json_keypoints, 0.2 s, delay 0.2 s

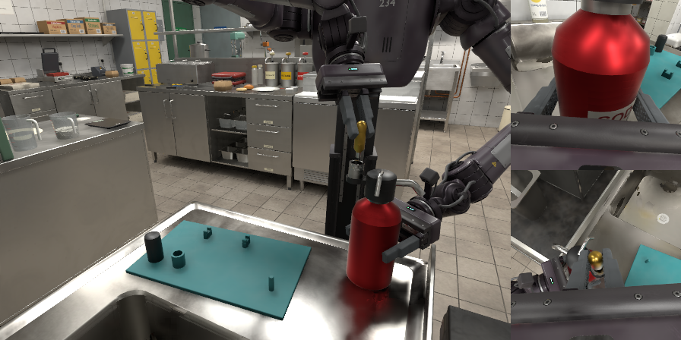R 495 -23 1155, 63 24 -74, 35 -94 0, 16. L 512 12 946, 63 -75 -17, -77 -64 0, 84. Base. Camera 1043 -62 1299, -89 -24 -38, -25 97 -3
{"right": {"points": [419.3, -51.2, 1243.1, 489.1, -6.0, 1154.7, 501.9, -39.9, 1154.8]}, "left": {"points": [435.5, 102.1, 966.5, 471.7, -21.8, 945.9, 551.4, 45.1, 946.1]}, "base": [0.0, 0.0, 0.000]}

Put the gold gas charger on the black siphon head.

{"right": {"points": [420.4, -51.3, 1215.8, 491.8, -10.8, 1127.4, 501.2, -35.7, 1127.5]}, "left": {"points": [435.4, 102.1, 967.0, 480.8, -14.2, 946.4, 542.1, 37.4, 946.3]}, "base": [-0.1, 0.0, 0.000]}
